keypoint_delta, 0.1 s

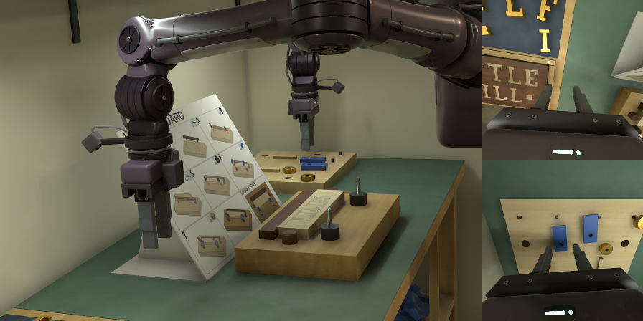R 145 432 2030, 0 100 -1, -28 -1 -96, 42. L -148 368 1140, 0 100 0, 30 0 95, 42. Base. Camera 514, -1 22 97, 100 6 0

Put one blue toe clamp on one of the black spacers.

R500500504501499501499501502 L500500499500500501500500501 B500500500
